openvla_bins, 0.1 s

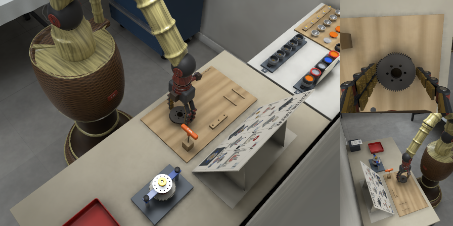R 40 1 1202, -2 57 82, -70 -60 40, 87. Base. Camera 1039, 1 -56 -83

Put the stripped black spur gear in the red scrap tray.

128 120 115 128 128 128 150 128 128 128
